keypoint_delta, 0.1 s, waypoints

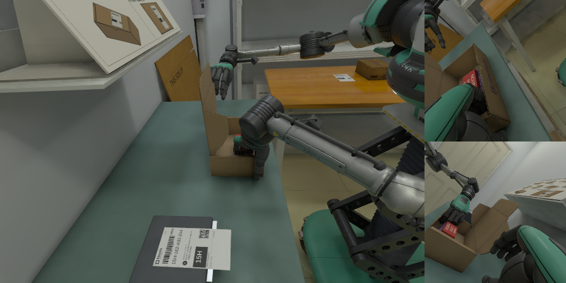R 14 289 766, -21 77 -60, -21 -63 -75, 37, tips 15 21 125, 21 72 126, 4 73 125, -13 73 121, -27 76 109. L 86 383 453, -3 100 -5, -2 -5 -100, 25, tips 15 -27 125, 21 -65 125, 4 -68 125, -12 -68 122, -28 -70 109. Base. Camera 1201, -4 54 84, 100 7 0

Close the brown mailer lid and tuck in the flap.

R469508493491485477493483491t500500500i500499500m500499500r500499500l500500500 L500518500498498485499502499t500500500i501486503m500500500r500500500l500500500 B500500500
